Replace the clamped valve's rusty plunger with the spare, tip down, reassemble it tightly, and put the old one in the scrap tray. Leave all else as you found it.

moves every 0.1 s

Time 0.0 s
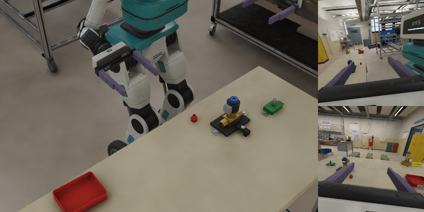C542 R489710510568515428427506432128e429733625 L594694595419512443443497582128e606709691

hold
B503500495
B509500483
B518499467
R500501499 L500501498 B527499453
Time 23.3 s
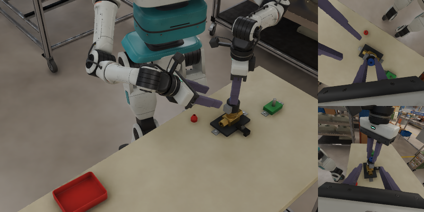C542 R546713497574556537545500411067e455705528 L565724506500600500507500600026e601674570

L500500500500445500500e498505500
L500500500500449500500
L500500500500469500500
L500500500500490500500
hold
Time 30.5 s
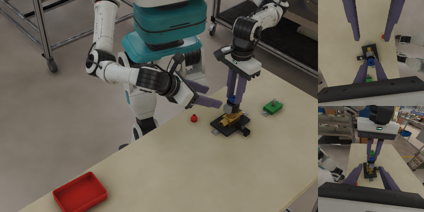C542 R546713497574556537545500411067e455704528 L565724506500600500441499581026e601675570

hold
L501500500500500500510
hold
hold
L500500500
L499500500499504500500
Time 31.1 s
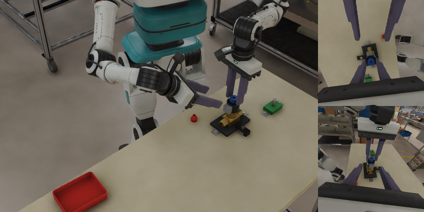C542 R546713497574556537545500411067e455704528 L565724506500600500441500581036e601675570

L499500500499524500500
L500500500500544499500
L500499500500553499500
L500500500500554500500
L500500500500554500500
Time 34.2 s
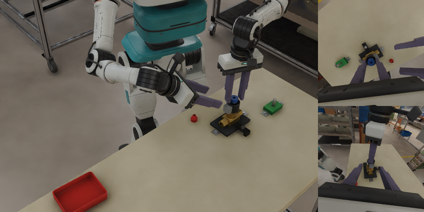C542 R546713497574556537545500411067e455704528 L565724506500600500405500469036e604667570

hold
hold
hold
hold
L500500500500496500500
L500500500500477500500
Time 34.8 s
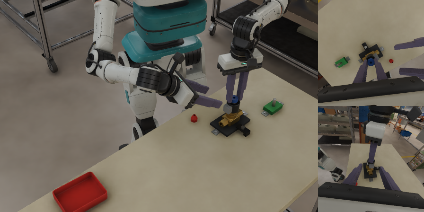C542 R546713497574556537545500411067e455704528 L565724506500600500406500466026e604667570

L500500500500456500500e500498499
L500500500500447500500
L500500500500446500500
L500500500500445500500
L500499500500445500500
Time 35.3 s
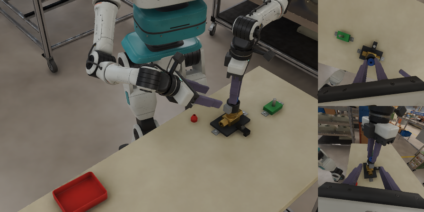C542 R546713497574556537545500411067e455705528 L565724506500600500473500404026e604668570

L500499500500446500500
L500499500500446500500e499501500
L500499500500445500500
L500499500500445500500
L500499500500446500500e499500499
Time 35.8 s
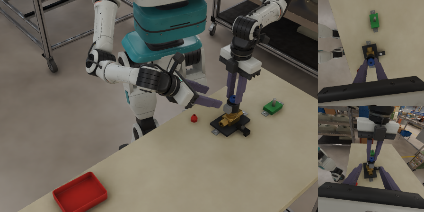C542 R546713497574556537545500411067e455704528 L565723506500600500570500428026e603669570

L500499500500446500500
L500499500500445500500
L500498500500445500500
L500498500500445500500
L500498500500446500500e500499500
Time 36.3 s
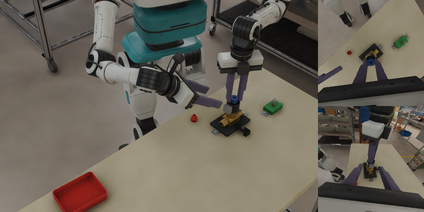C542 R546713497574556537545500411067e455705528 L565723506500600500597500525026e602671570

L500498500500446500500
L500498500500445500500
L500498500500445500500
L500498500500446500500
L500498500500446500500
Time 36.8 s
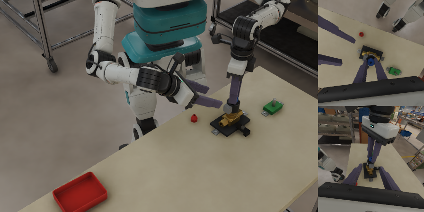C542 R546713497574556537545500411067e455705528 L565723506500600500527500596026e601673570

L501497500500445500500e499502500
L501497500500445500500
L500498500500449500500
L499502500500469500500
L500501500500490500500
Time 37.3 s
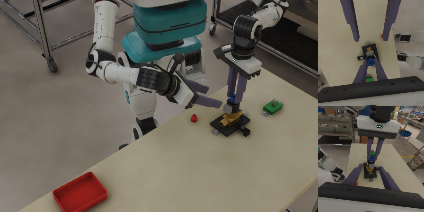C542 R546713497574556537545500411067e455705528 L565723506500600500442500581026e600675570

hold
L500500501500500500500
hold
hold
L501491501
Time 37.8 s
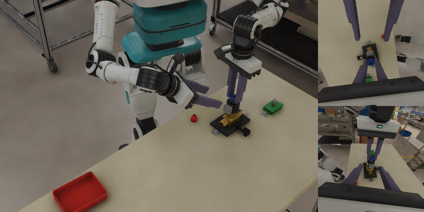C542 R546713497574556537545500411067e455705528 L565723506500600500441500581026e601675570

R501501500 L502484504500502500500
R506505503 L508487513500512500500e518488507
R513510507 L515495522500525500500e532484514
R522516511 L521500530500540500500e541481522
R527521513 L524504535501551500500e540490526
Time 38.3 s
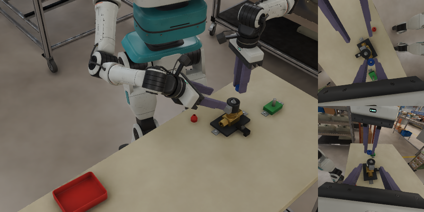C542 R552718500574556537545500411067e458707529 L571718515501600499474501597026e613668576

R528522514 L524508538502556500500e537501529
R526521512 L524513537502557500500e533508530
R522517510 L522520533501557500500e528511529
R518514509 L518527528501557500500e522513526
R514511507 L513533520501556500500e515513520
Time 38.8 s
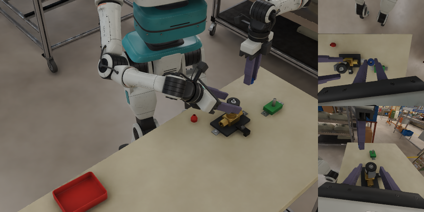C542 R565728507574556537545500411067e465711533 L583727534500600499573501568026e630672592

R510508505 L508537512501554500500e509513514
R505504503 L504538506501545500500
L501535502500532500500
R500500500 L500527500499517499500
L500519500
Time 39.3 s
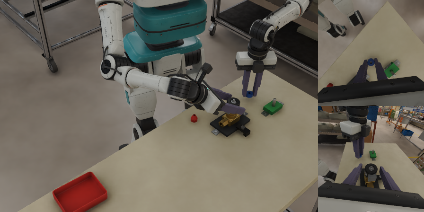C542 R568730508574556537545500411067e466712534 L586746537500600500600500504026e632679596

L500512500
L500509500
hold
L500501500
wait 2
R500500500500500500465 L500501500500500500517
hold
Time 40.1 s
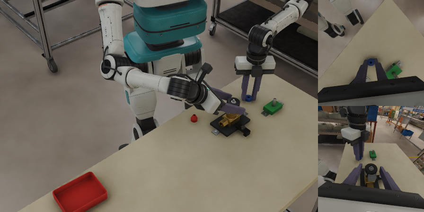C542 R568730508574556537545500411067e466712534 L585750537500600500600500503026e632681596

hold
hold
L500500500
hold
R500495500 L500495500
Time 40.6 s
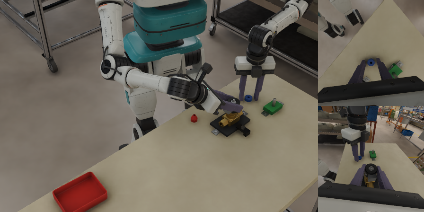C542 R568730508574556537545500411042e466712534 L585750537500600500600500503043e632681596

R500484500 L500487500
R500471500 L500479500500506500500
R500461499 L500473500500518500500
R497465494500504500500 L499468499500531500500
R492480486500510500500 L499465498501544500500
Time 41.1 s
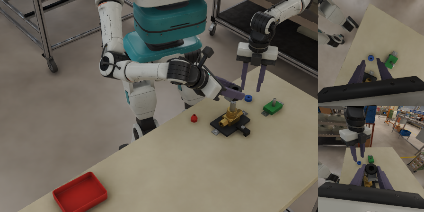C542 R567715506575557533541500409042e466707530 L585736537500600500595500468043e633676595

R488494479500515499500 L496463495501552500500e498478493
R486503476501517499500e481512507 L494463491500555500500e494477489
R486507475501518500500e482513509 L490467485500555500503e489481484
R486508475500518500500 L486474478500555500500
R485507475499518500500 L482480473500555500500
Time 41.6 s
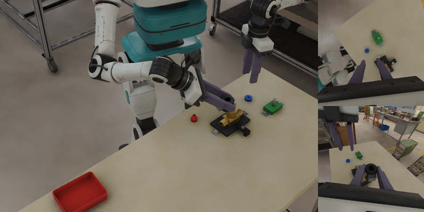C542 R559717493582557507508500400042e456712534 L580718529500600500520500402043e628665588

R484507474500518500500 L480484471500554500500
R485508474500518500500 L479488469499554500505
R485509475500518500500 L480492469499555500500
R484515476500517500500 L480497469499555500500e470491481
R485525478500516499500 L480502469498555500500e470493483
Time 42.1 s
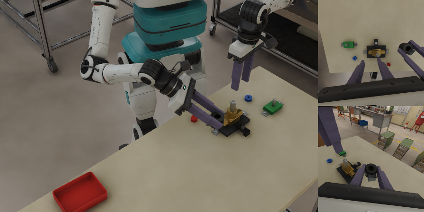C542 R551724479580557479474500403042e448717538 L569714512500600501425501434048e611661574

R489535483500512499500 L485512475498555500500e477502488
R494542492500506500500 L492527487499554500500e489512494
R499540498 L498536495499548500500e499517498
R500530500 L500535498499537500500
R500520501 L499529499499524500500
